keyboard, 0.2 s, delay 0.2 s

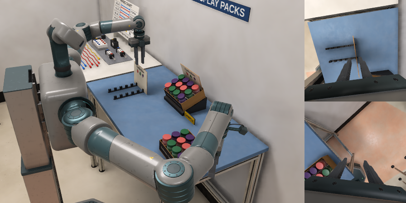R 236 849 881, 0 100 0, -34 0 -94, 66. L -81 828 1816, 0 100 0, 89 0 46, 30. Base. Camera 1025, 0 53 85, 100 0 0

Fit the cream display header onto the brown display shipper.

L> f24
